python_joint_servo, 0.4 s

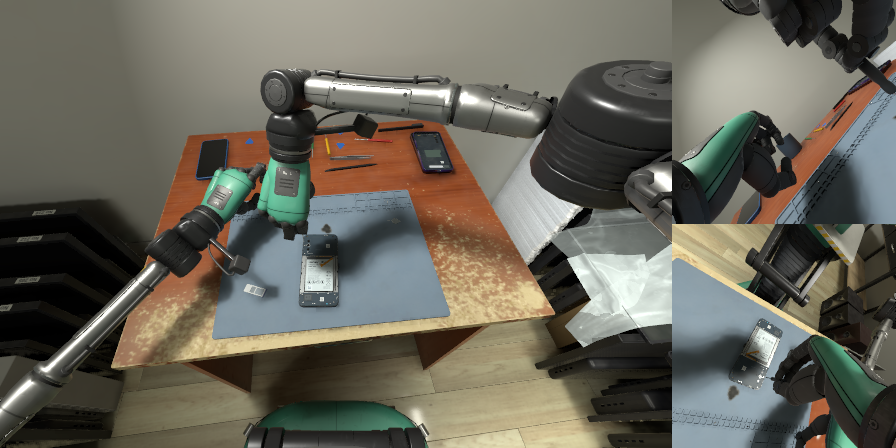R joints 96 8 -96 75 110 -86 -108, 453 63 857, 28 3 -96, -95 13 -27, 0, tips 15 34 125, 20 48 121, 5 48 120, -9 33 67, -19 34 62. L joints 9 39 -22 107 -14 -4 41, 573 162 824, 73 -24 -63, -54 37 -76, 10, tips 17 -29 107, 18 -65 108, 7 -44 74, -10 -41 65, -21 -40 59. Torso joints 216. Base. Head 0 44. Camera 149 0 1257, 60 0 -80, 0 -100 0
right.servo_j([1.680, 0.134, -1.678, 1.307, 1.928, -1.499, -1.893])
right.gripper.move(0.000)
right.move_thumb(0.015, 0.034, 0.125)
right.move_index(0.020, 0.048, 0.121)
right.move_middle(0.005, 0.048, 0.120)
right.move_ring(-0.009, 0.033, 0.067)
right.move_little(-0.019, 0.034, 0.062)
left.servo_j([0.151, 0.675, -0.382, 1.861, -0.248, -0.064, 0.724])
left.gripper.move(0.010)
left.move_thumb(0.017, -0.029, 0.107)
left.move_index(0.018, -0.065, 0.108)
left.move_middle(0.007, -0.044, 0.074)
left.move_ring(-0.010, -0.041, 0.065)
left.move_little(-0.021, -0.040, 0.059)
torso.move(0.216)
base.move(0.000, 0.000, 0.000)
head.move(0.003, 0.766)

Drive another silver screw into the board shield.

right.servo_j([1.674, 0.140, -1.676, 1.312, 1.925, -1.479, -1.839])
right.move_thumb(0.014, 0.042, 0.122)
right.move_index(0.020, 0.046, 0.120)
right.move_middle(0.005, 0.045, 0.118)
right.move_ring(-0.009, 0.032, 0.068)
right.move_little(-0.019, 0.033, 0.063)
head.move(0.004, 0.766)
